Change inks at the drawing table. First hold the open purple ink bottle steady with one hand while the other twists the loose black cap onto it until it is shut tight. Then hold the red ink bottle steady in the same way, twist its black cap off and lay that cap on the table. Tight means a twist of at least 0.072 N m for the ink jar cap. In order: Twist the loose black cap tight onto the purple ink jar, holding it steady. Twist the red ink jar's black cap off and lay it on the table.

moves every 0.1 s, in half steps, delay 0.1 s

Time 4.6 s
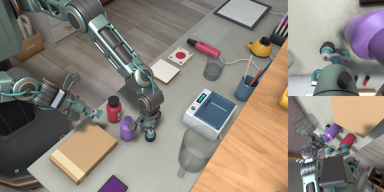C550 R472674370576564504438572531040e375607327 L517698372501600498442503581000e463604417

R511516501 L498456501505496503500
R514518502 L496432501508492504500
R515518503 L494414499507490505500
R515518503 L486398498505488503500
R516520500 L476394499505482503500
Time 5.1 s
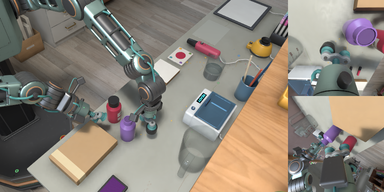C550 R476679371576564504438572531040e378611329 L516679372502600498436503577000e459590420

R516518500 L458416498507462505500e467438506
R518518501 L442448494505442506500e467448506
R518518501 L434474493505432506500e472458507
R518518501 L432488495506432508500e479468509
R517514502 L444496496503444508500e486478508
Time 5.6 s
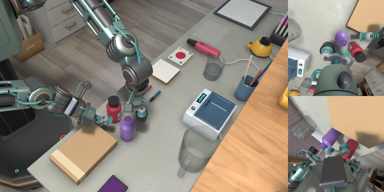C550 R480684371576564504438572531040e381615333 L501665371501600500407501536000e450574422

R513512500 L455502497503458508500
R510510500 L468508497503476508500
R507506499 L475514497
R503504500 L486510498502498509500
L494504502500500510500
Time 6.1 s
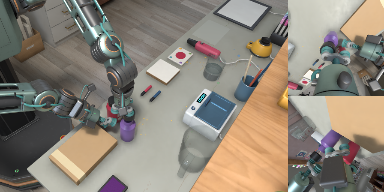C550 R483686371576564504438572531040e383617334 L493667370500600501401499517000e448572422

hold
hold
R508502501 L499510498
R514506502 L499520498499500506500
R514510502 L500524500
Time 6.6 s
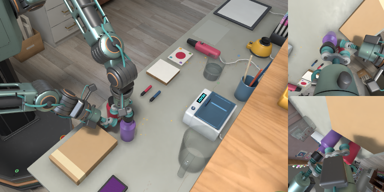C550 R484687371576564504438572531040e384618336 L493669370499600500401499517000e449573422

R513510500 L500520500
R510508503 L500516500
R508508501 L500514500501500504500
R506508501 L500512500
R503506500 L498510501
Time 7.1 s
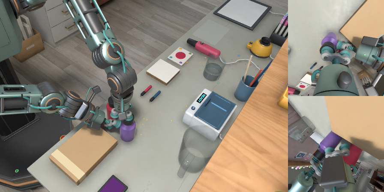C550 R487689372576564504438572531040e385620338 L493674370499600500401499517000e450575421

R502506499 L498508501
R500508500 L498506501501502507500
R500508500 L498506501501516507500
R502508499 L501506504502532509500
R503508500 L502508509502552509500
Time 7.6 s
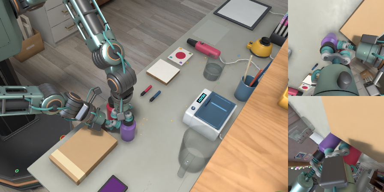C550 R487691372577564503438572531040e386621338 L493674371500600500404500528000e450576421

L503508510501568507500
R503504500 L504508512501580507500
L508508514503588508500
R504502499 L511510514503592508500
R504502499 L514510512503592508500
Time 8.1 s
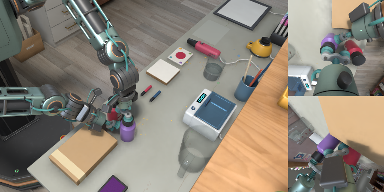C550 R488692372577564504438572531040e386622338 L495675373499600498448501585000e448575419

R504504499 L515510509505592506500
R504504499 L515512506505592503500
R504504499 L516512500505592503500
R504504499 L516512498505594503500
R506506501 L515512496506594501500
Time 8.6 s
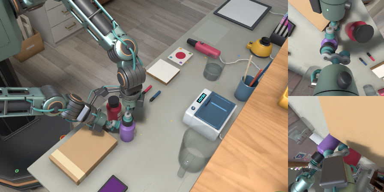C550 R488692372577564503438572531040e386623339 L500675374497600498530503596000e448580416

L513514495504594499500
R504506499 L513514490504594499500
L511514489504594499500
R504506499 L507514487503592498500e477536464
R504508499 L506512485503592498500e474534464
